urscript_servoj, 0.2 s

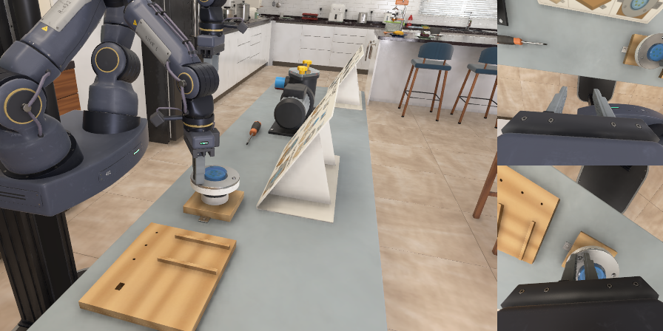R joints -70 68 -69 111 55 54 126, 402 -65 97, 0 0 -100, -52 85 0, 13. L joints 5 0 12 116 -21 68 16, 339 237 262, 0 0 -100, 0 -100 0, 50. Torso joints 534. Base. Camera 649 -769 486, -16 89 -43, 98 20 5
servoj([-1.2192, 1.1945, -1.2077, 1.9349, 0.9554, 0.9505, 2.1969]) # right
rq_move(224) # right
servoj([0.0826, 0.0000, 0.2117, 2.0281, -0.3736, 1.1860, 0.2811]) # left
rq_move(140) # left
set_torso([0.534])
set_base([0.000, 0.000, 0.0000])

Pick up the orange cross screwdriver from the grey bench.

servoj([-1.2388, 1.1702, -1.2375, 1.9312, 0.9201, 0.9804, 2.2068]) # right
servoj([0.1074, 0.0273, 0.1872, 2.0091, -0.3785, 1.1912, 0.3093]) # left
rq_move(128) # left
